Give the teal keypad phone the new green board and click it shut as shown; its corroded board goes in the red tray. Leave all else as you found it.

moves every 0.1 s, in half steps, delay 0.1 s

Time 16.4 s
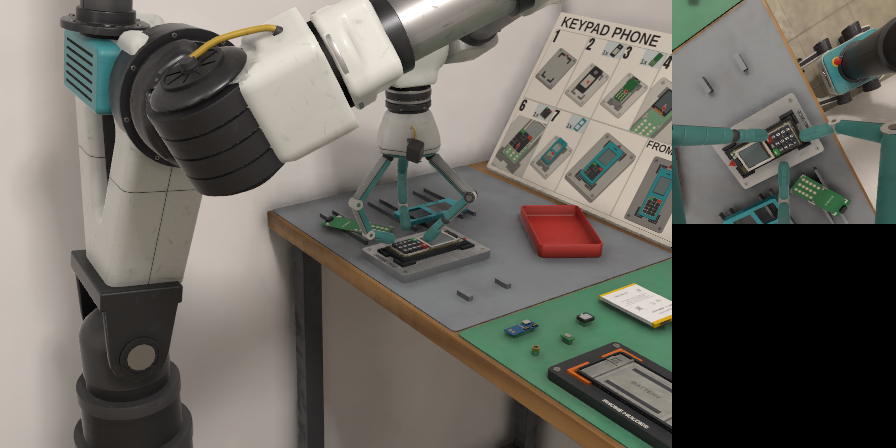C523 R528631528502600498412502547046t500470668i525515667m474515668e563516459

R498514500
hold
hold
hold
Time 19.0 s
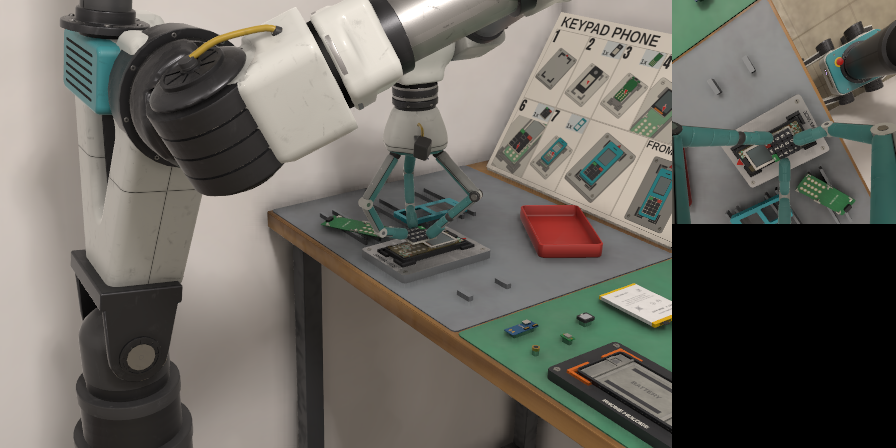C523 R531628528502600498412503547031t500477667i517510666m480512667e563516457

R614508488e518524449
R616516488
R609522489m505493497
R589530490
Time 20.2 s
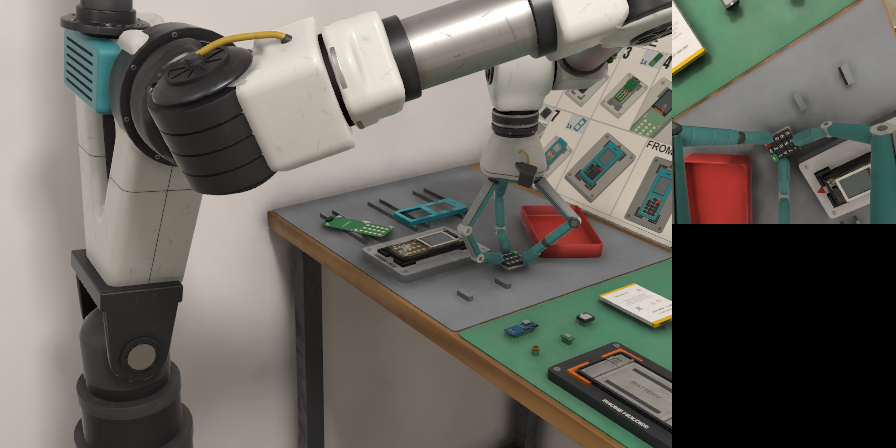C523 R562637524502600498412503547031t500477668i517510666m480512667e569526445

hold
R496500501497500495500
R496502501496498493500t500507497i497498499
R496504501496498493500
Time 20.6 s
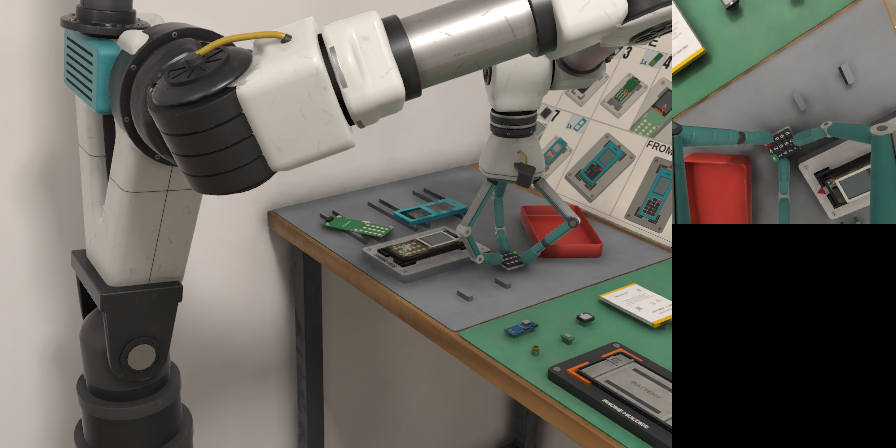C523 R562637524504600498412504547031t500477668i517510666m480512667e568526446

R496504501
R496504501
R498504501
hold
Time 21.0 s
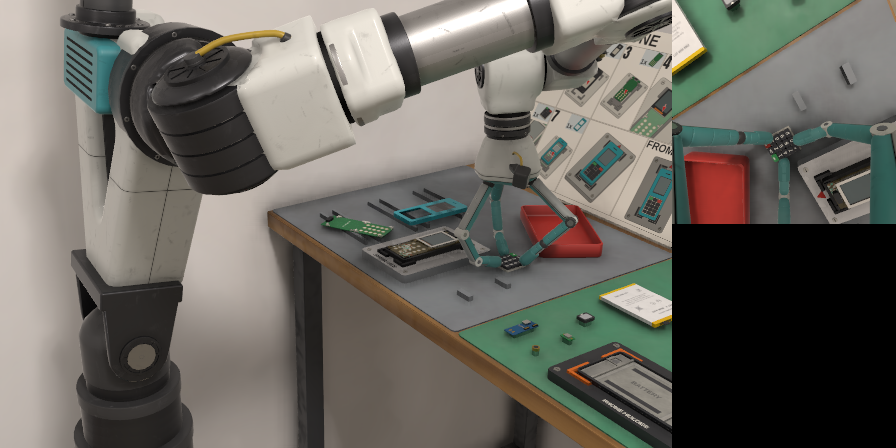C523 R562638524506600496412507546031t500477668i517510666m480512667e568525448

R498500500
hold
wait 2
Rt500505497i498499499m504495498
Rt500502499i499500499m502498499
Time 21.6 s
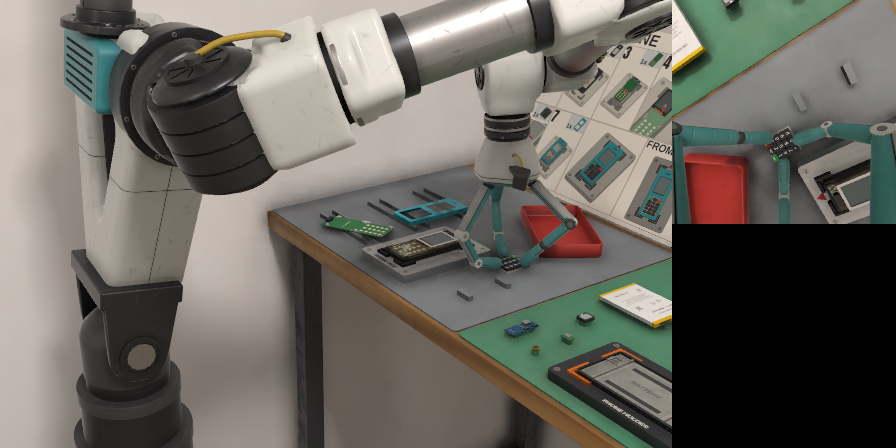C523 R562638524506600496412507546031t500477668i517510666m480512667e568525448

Rt500499500i501500500m499500500
Rt500498500i501501500m499501500
Rt500497500i502501500m498501500
Rt500496500i506503501m497502500
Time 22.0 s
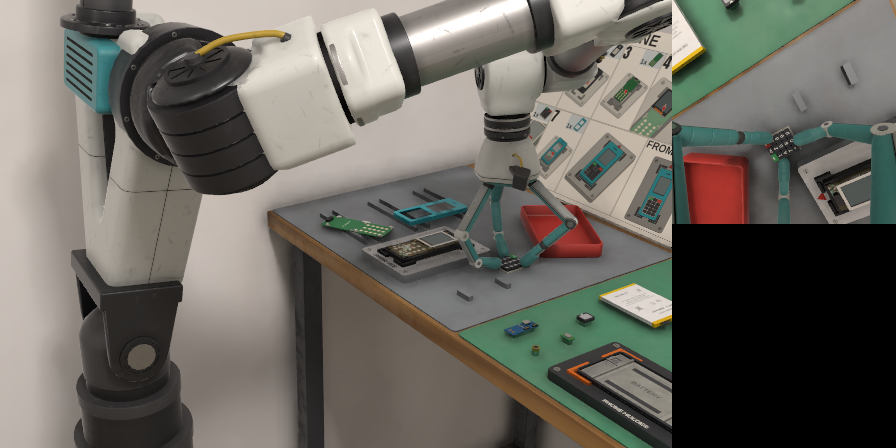C523 R562638524506600496412507546032t500477667i517510666m479512668e568525448

Rm498501500
Ri504502501
hold
hold
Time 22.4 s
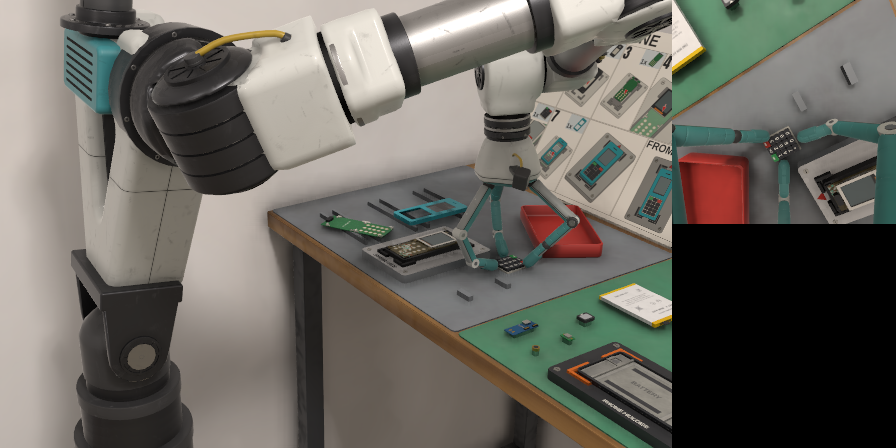C523 R562638524506600496412507546042t500472667i523513667m477514668e568525448

R498492501t500498500i503502500m498501500
R496486501
R489472504i502501500m498501500
R478460507
R453456518502500500500
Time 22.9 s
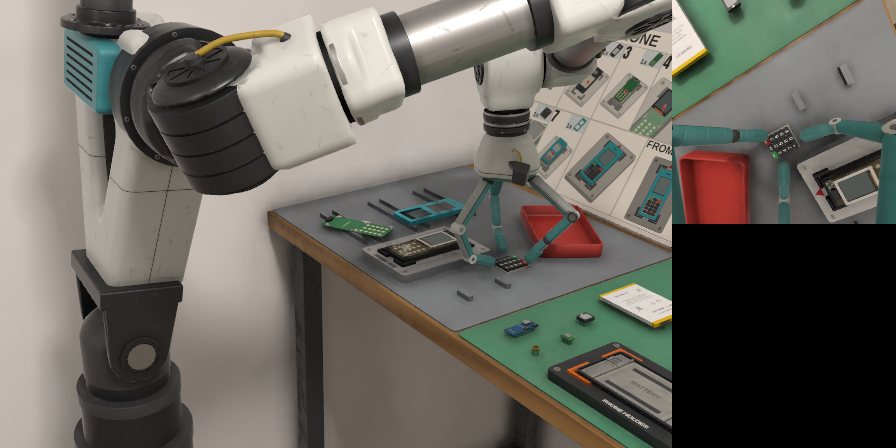C523 R562636524506600496412507546046t500470668i526515667m474515668e568524448

R428460528503500503500
R407470536
R396480539503502503500e482476549
R403490537e483484554
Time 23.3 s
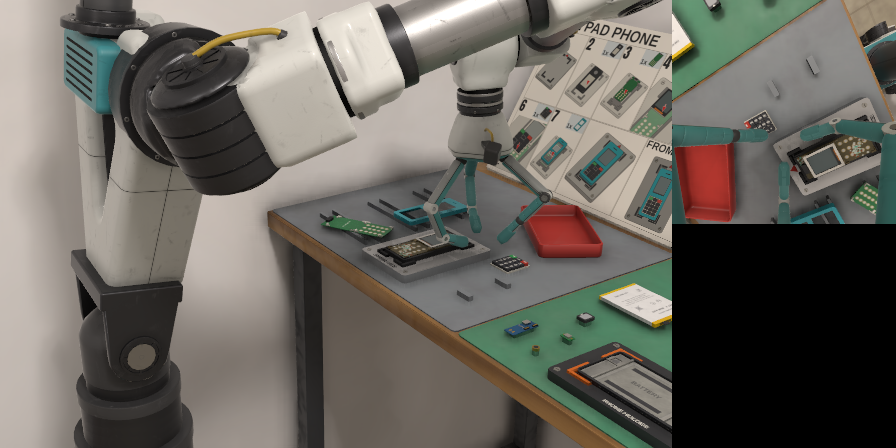C523 R553631528505600498412506546047t500470668i526515667m474515668e566521451

R416500532e487490546
R442508521502500500500e492500535
R462514514
R480510508502500500500
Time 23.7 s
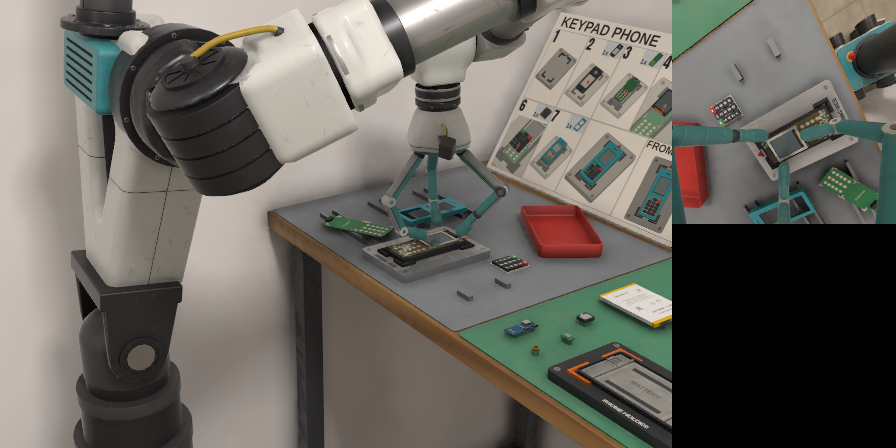C523 R539631533505600499412505547047t500470668i526515667m474515668e563518459

R489506504
hold
hold
hold
R498502500
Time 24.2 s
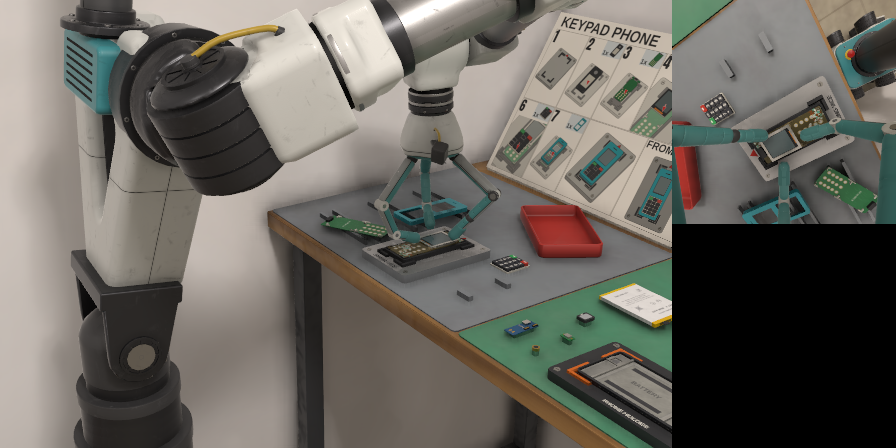C523 R537632534505600499412504547047t500470667i526515667m474515668e563519461

R498504500
R498508500
R496510499
R496508501
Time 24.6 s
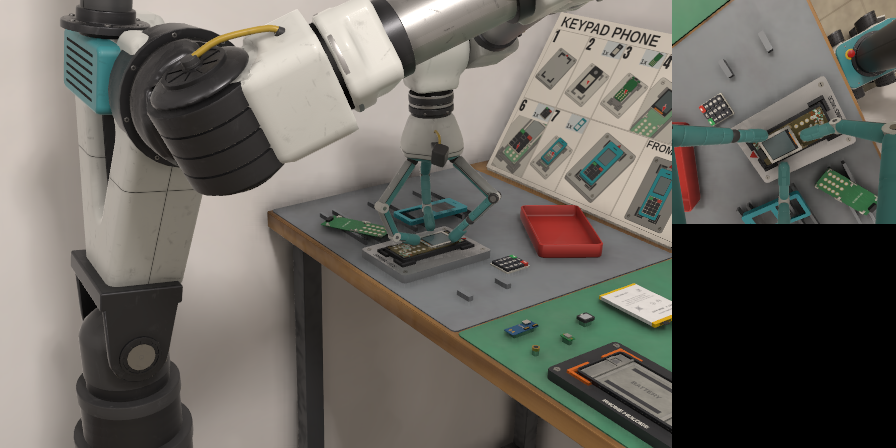C523 R537633534505600500412504547047t500470667i526515667m474515668e563519461

R496506501
hold
hold
hold
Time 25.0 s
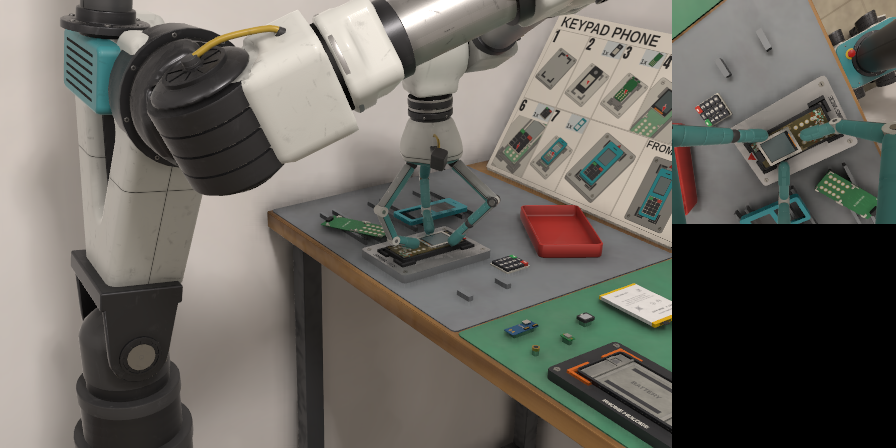C523 R537634534505600500412504547047t500470667i526515667m474515668e563520462

Rt500503500i498499500m503498500
Rt500508500i493496500m507496500
R498498500t500512500i490494500m511494500
Rt500501500i490494500m500500499
R498500500t500501498i500500499m502497497
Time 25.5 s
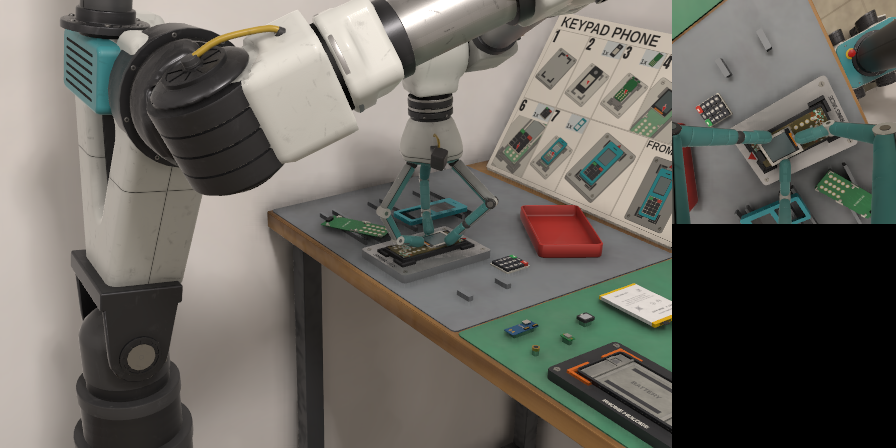C523 R537634534505600500412504547035t500476669i519511668m479514669e563520462

Rt500504496i498499497m506494495
Ri500501499
Rt500505498i499500500
hold
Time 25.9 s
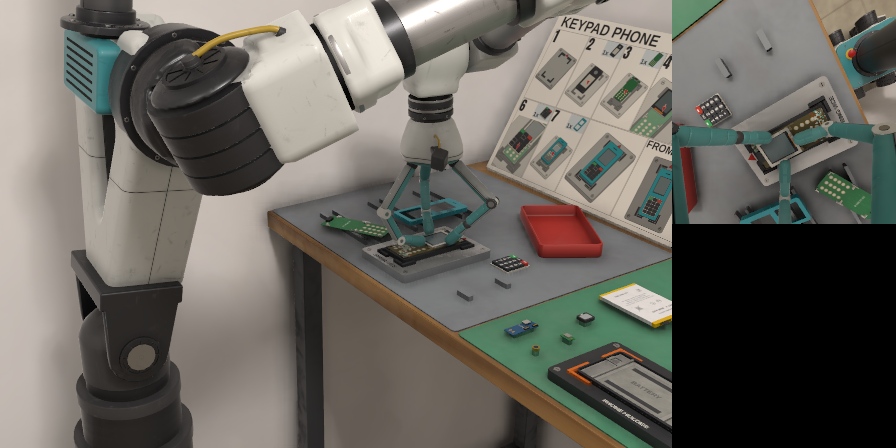C523 R537634534505600499412504547034t500476667i518510666m478514667e563520462

hold
R498496501
R498492500
R496490499
R494488499
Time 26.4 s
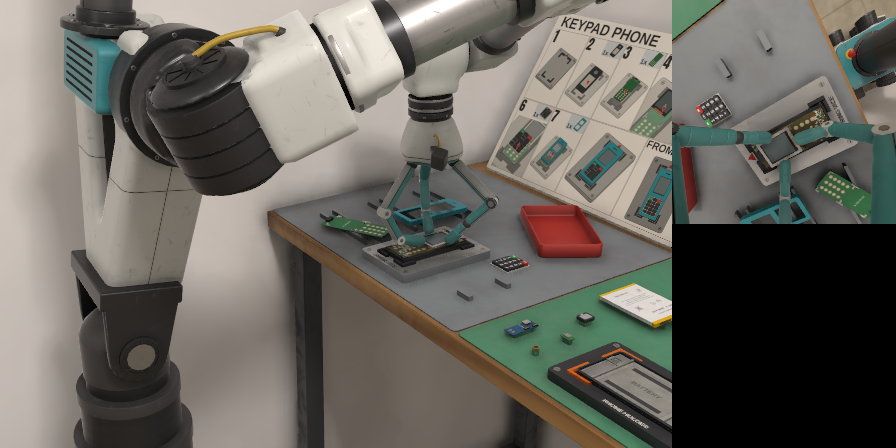C523 R537634534505600499412504547034t500476667i518510666m479514667e563520461

R494486499t500506498i497499499m506493497
R497482497500498500500
R512478493500494500500t500508497i496498498m507492496
R532474487500486500500
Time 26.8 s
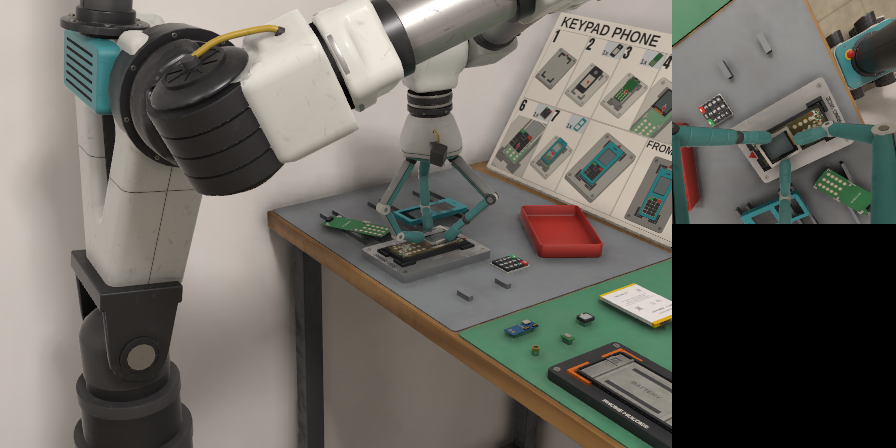C523 R537632534505600500412504547034t500476667i518511666m479514667e563519461

R563478476500478500500t500507497i497498499m506492497
R588488467500468500500t500506497i498499499
R611498456500460500500
R625506451500456500500
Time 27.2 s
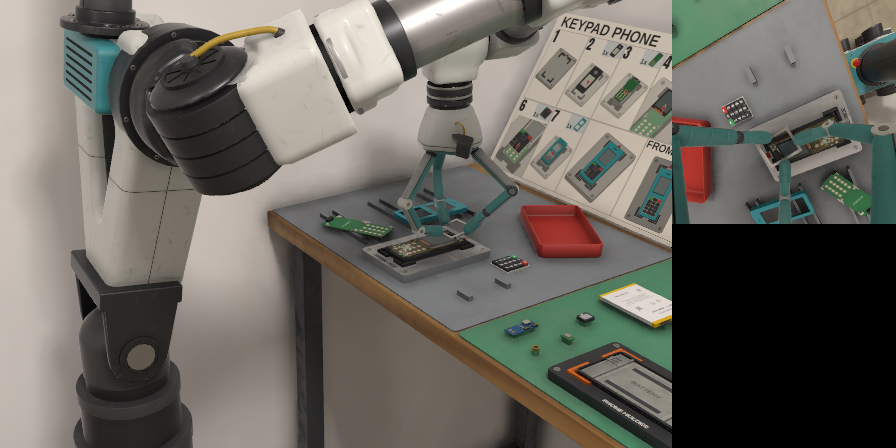C523 R543629531504600500408504540034t500476667i518511666m479514667e565519453

R629512450500454498500t500507497i497498499
R625518451499454498500t500508496i496498498m507491496e517538428
R607526457499460498500t500509496i495497498m508491496e511534445
R584534466499468498500
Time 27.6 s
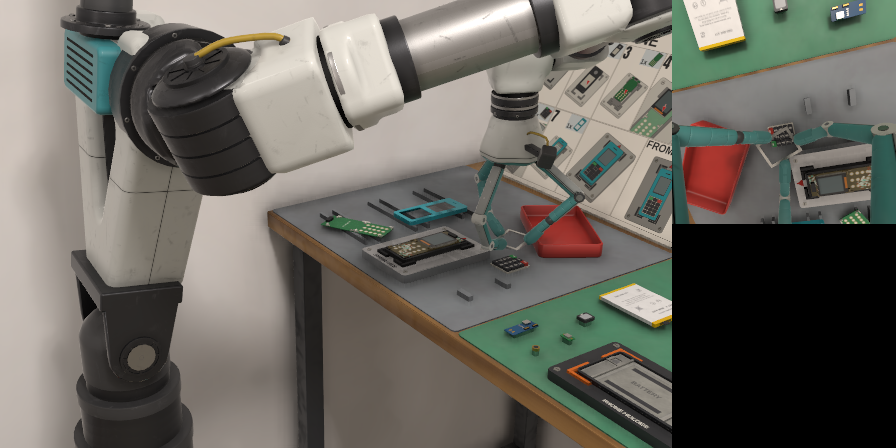C523 R562630524504600501402504518034t500476667i518511666m479514667e569525439

R555536478500476498500
R529532488500484498500t500508497i497498499m507491497
R512520495t500506497i499499499m505492497
R502510499
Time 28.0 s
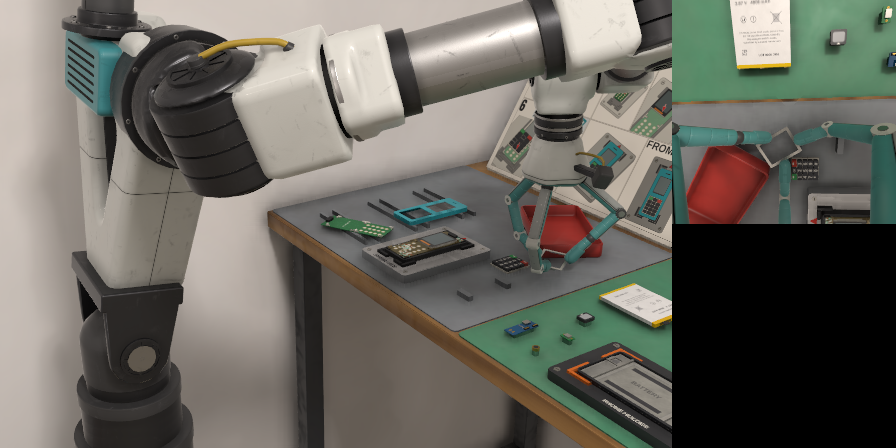C523 R576636518504600502400504499034t500476667i517511667m478514667e570530434

Rt500507497
hold
hold
R498500501492502498500
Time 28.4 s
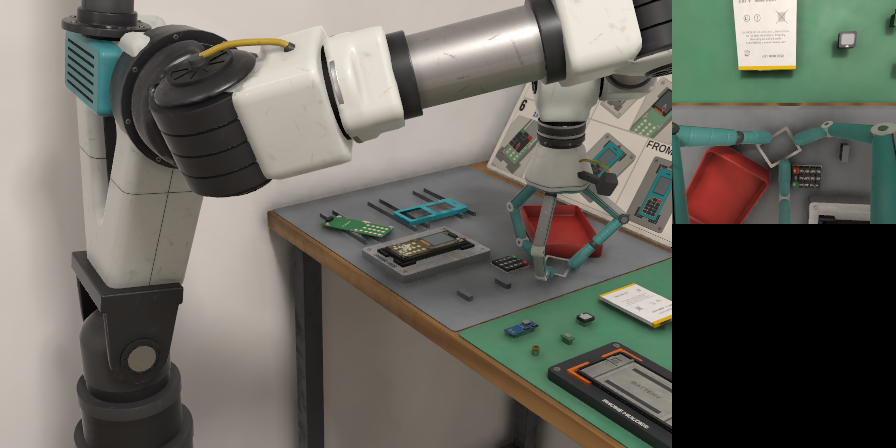C523 R577638518504600502400504498034t500475667i517510666m478513667e570531434

R496500501484506496500
R496502501
R496504501490504498500t500508496m506492497
R498504500i499499499
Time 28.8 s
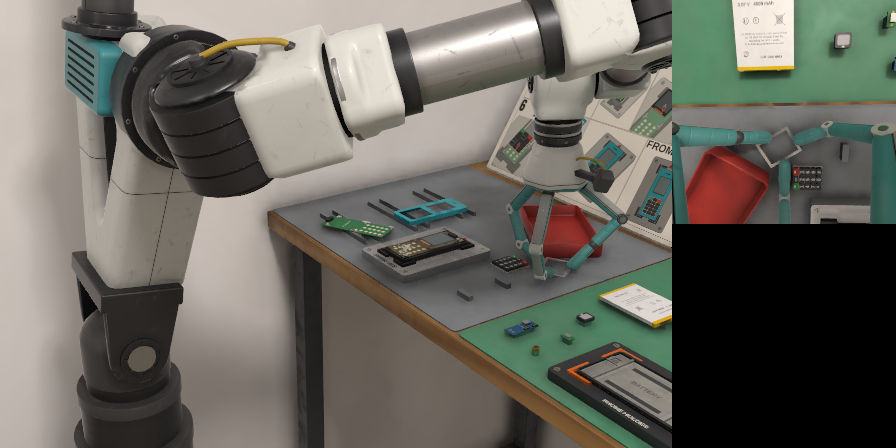C523 R576638518505600497400505499034t500475667i517510666m478513667e570530439

R498504500
hold
Ri497498499m507492497
hold
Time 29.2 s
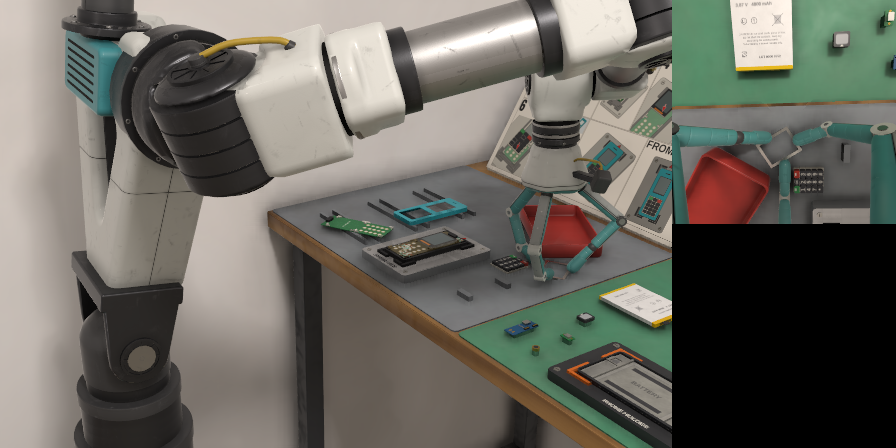C523 R576639518506600495400506500033t500476667i517510665m478514667e570530440

Ri497498499
hold
Rm506491496
Rt500506497m505493497
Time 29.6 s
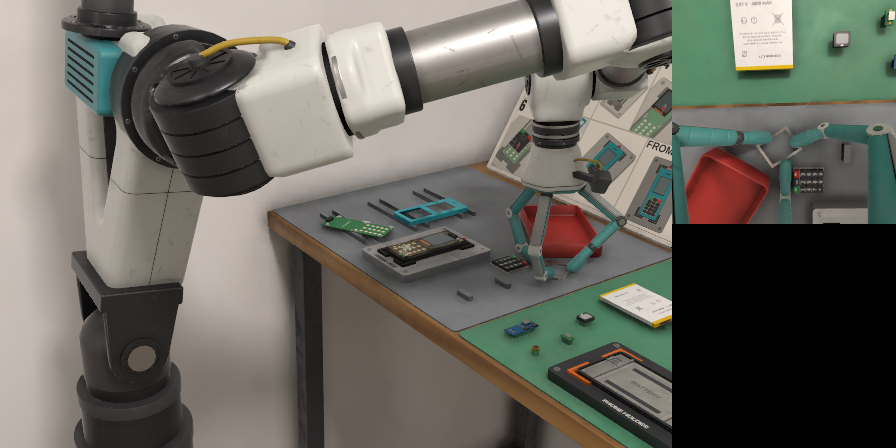C523 R576639518506600495400506500030t500476667i513507664m479514667e570530440

Rt500502499m502498499
R498496500t500499500i501501500m499500500
Ri502501500m498501500
Rt500498500i503502500
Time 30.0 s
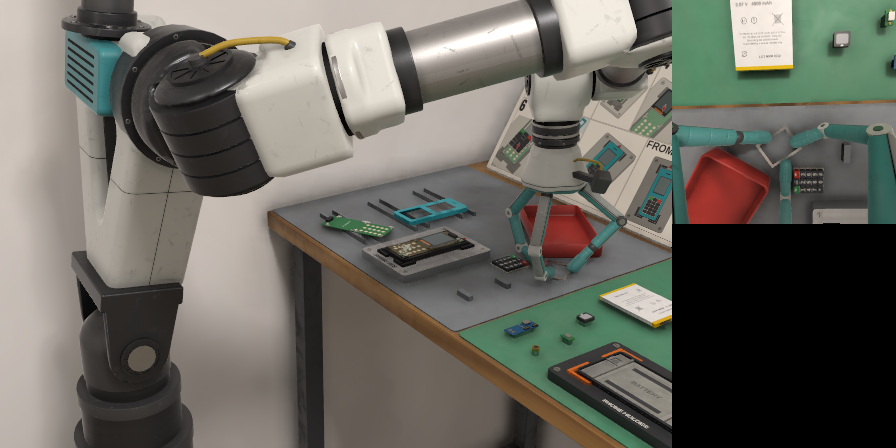C523 R576639518506600495400506500031t500475667i514508664m479514667e570530440

Rt500497500m498501500
Rt500496500i507504501m497501500
Rt500498500i508505502m498500500
Ri507504502
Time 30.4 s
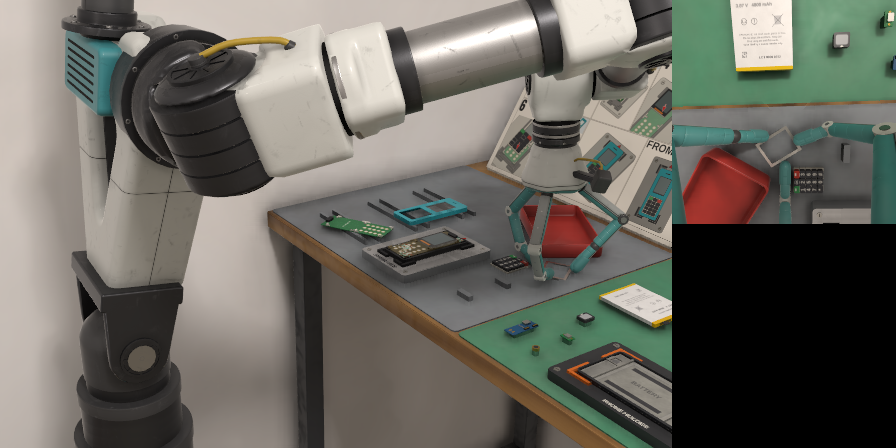C523 R576639518506600495400506500040t500471667i519511665m476516667e570530440

R498496501i504502502m499499500
R498488501i502501501
R495478503
R485466505500506500500
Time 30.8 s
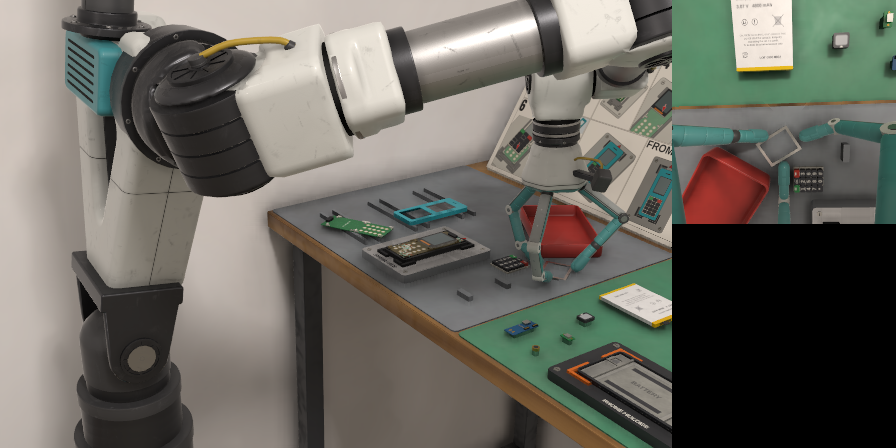C523 R577639518506600495400506500045t500471667i525514667m475515667e570530440

R471458512502512500500
R444460522504522501500
R418464534504530501500
R391472544504538501500
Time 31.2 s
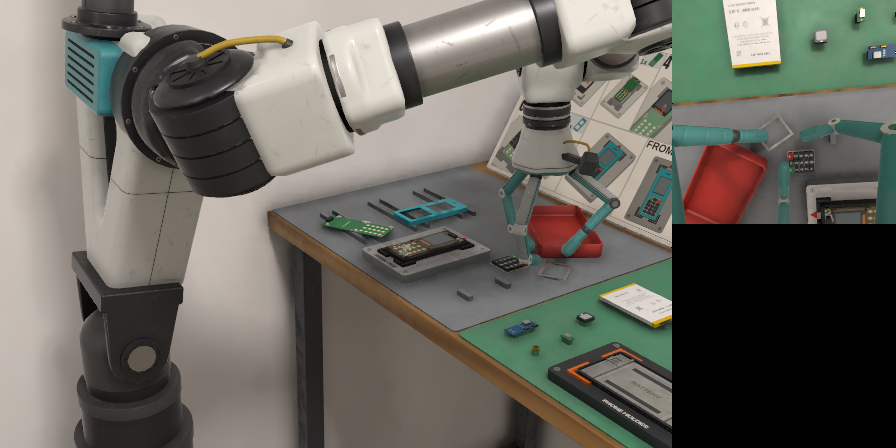C523 R572633520505600496400505507045t500471667i525514667m475514667e569527440

R377480551506542501500e484470558
R371486552506544499500
R373492550506544499500
R387498543506538499500
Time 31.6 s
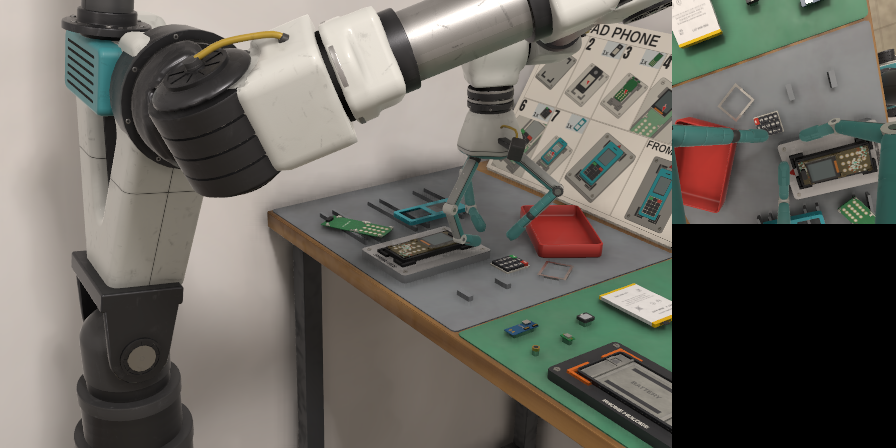C523 R553630528505600498405505529045t500471667i525514667m475514667e567522448

R407506538504530501500
R434510526504522501500
R455514516502514500500
R475512509502508500500
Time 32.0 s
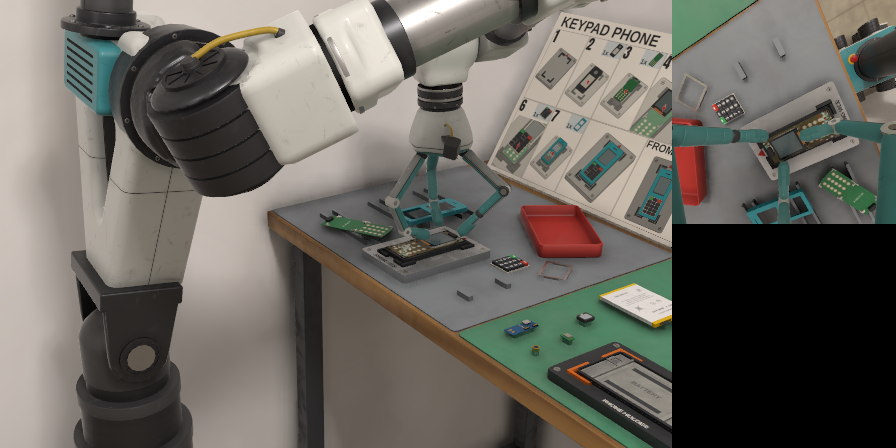C523 R539631533505600499411505545045t500471667i525514667m475514667e564519459

hold
hold
hold
hold
R498500500500498500500
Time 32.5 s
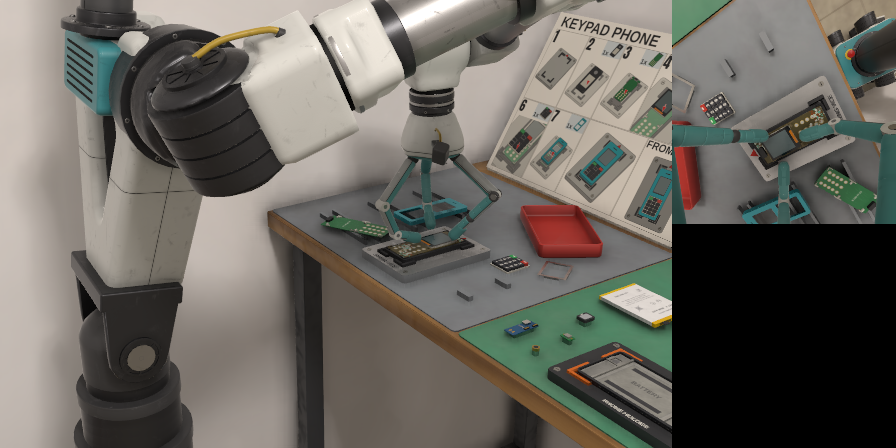C523 R537632534504600500412504547045t500471667i525514667m475514667e563519461

R498504500500496500500
R498508500
R498510500
R498508500
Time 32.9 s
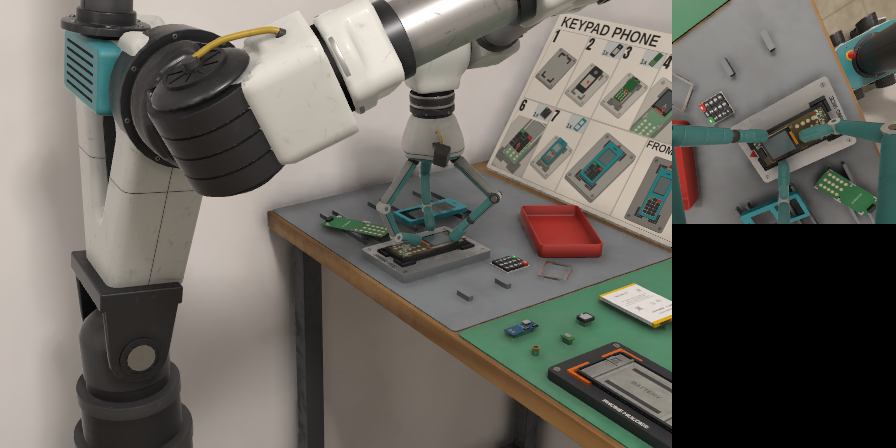C523 R537633534504600500411504546045t500471667i525514667m475514667e564520461

R498506501
hold
hold
hold
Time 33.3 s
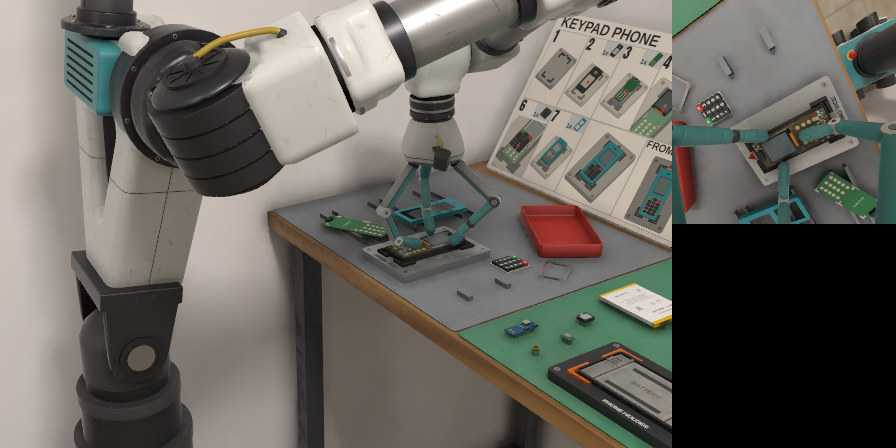C523 R537634534504600500411504545045t500471667i525514667m475514667e564520461

Rt500502500i498499500m502499500
Rt500508500i493496500m507496500
Rt500511500i490494500m510494500
Rt500511500i490494500m510494500
R496500499t500501499i500500499m502497498
Rt500504496i498499497m506495495
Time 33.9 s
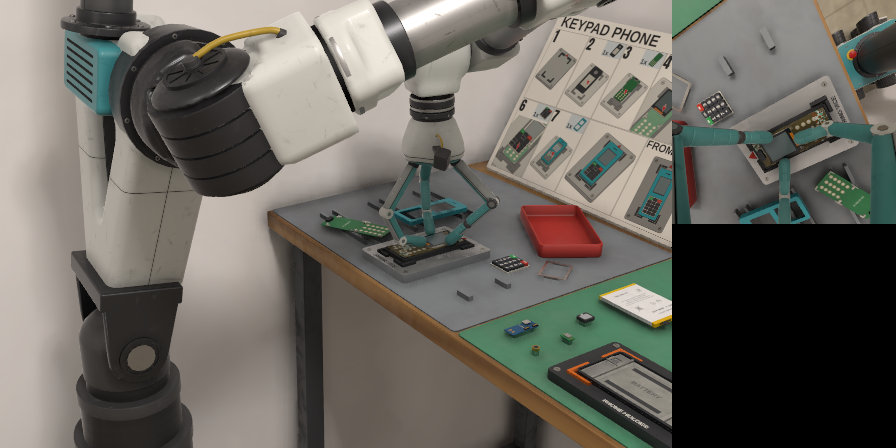C523 R538634534504600500411504545033t500477669i518510668m479513669e564520461

Rt500507494i494497495m509493493
hold
Ri495498498
Rt500505498i498499500m506495497
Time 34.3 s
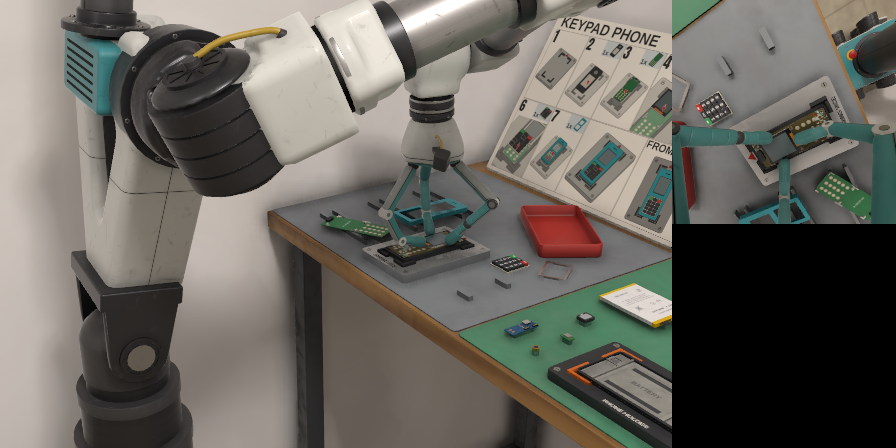C523 R537634534504600500411504545033t500477667i518510666m479513668e564520461

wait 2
R498496500
R498492500
R498484500m506494496
R498476501500498500500
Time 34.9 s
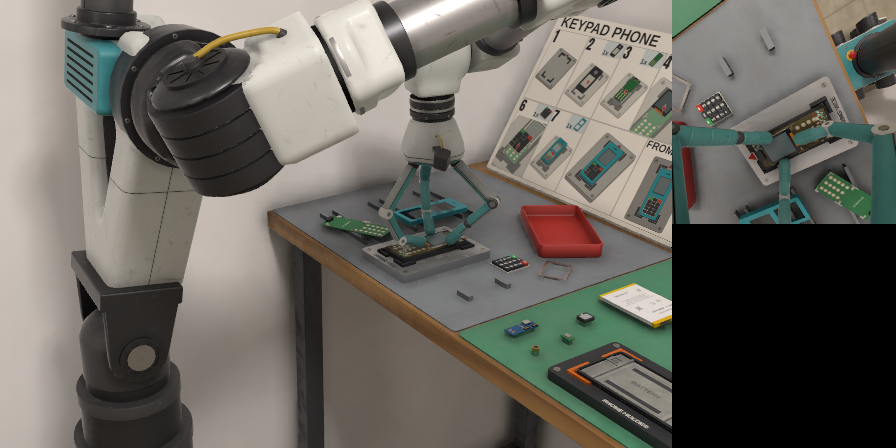C523 R537634534504600500411504545033t500477667i518510667m479513668e564520461

R502472509500486500500
R510472517500472500500
R522476530500452500500
R534484539500438500500
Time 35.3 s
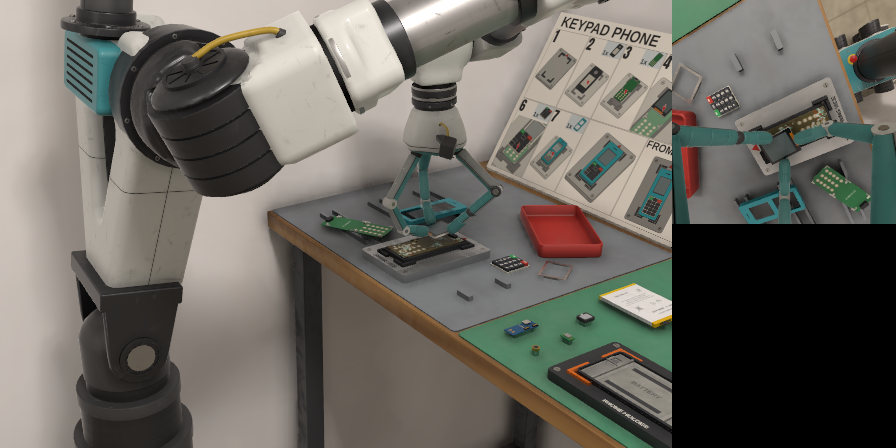C523 R538630535504600500407504538033t500476667i518510667m479513667e564519460

R540492548500422498500e510530511
R545498554500414498500t500506497i496499498m506492496e507532514
R546500556500408498500t500507497i495499498m507492495
R546502556500406500500i495498498m508491495
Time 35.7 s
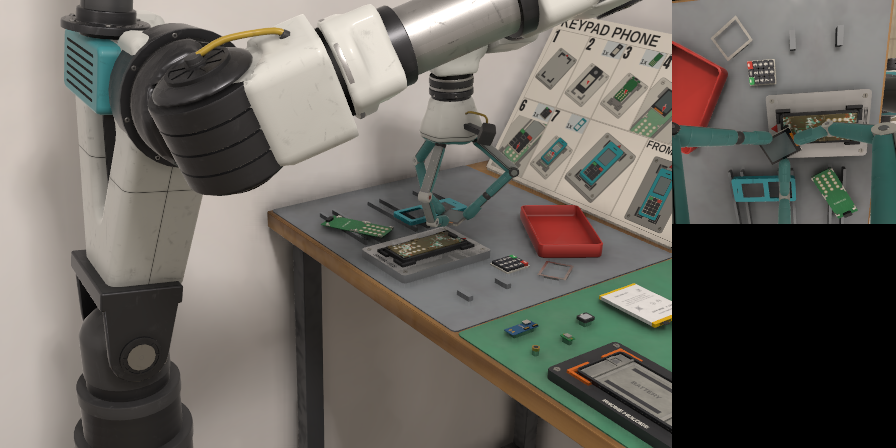C523 R545629543504600502400504497033t500476667i518510666m479513667e565523461

R547506554500404500500t500507496
R547510554500404498500
R545516554502406499500
R539522550502412499500
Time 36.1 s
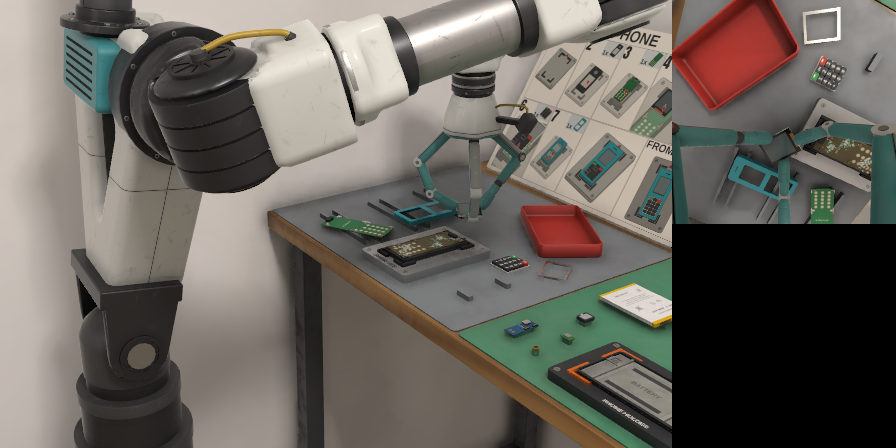C523 R552630550502600503411503454033t500476667i518511666m479513667e566530465

R534530541502422500500
R524534530500436498500
R514532518500452498500
R506526510500466498500
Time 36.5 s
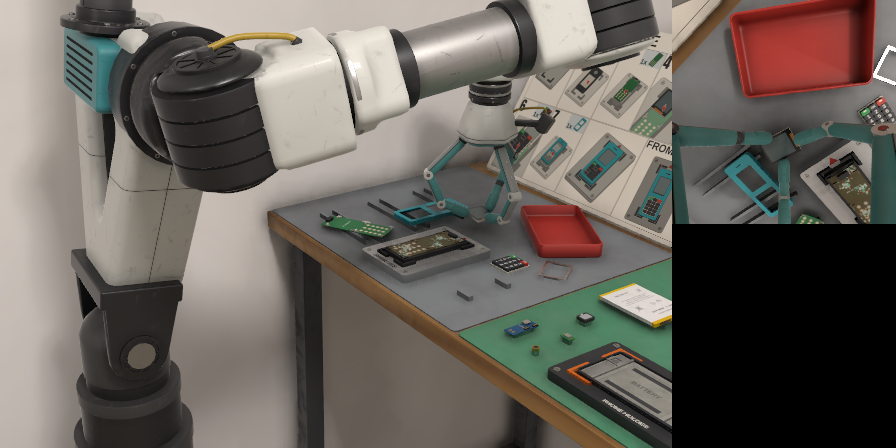C523 R558635558500600504443503418033t500476666i518511666m479513667e567538469

Rt500505498i499500500m506493496
hold
hold
hold
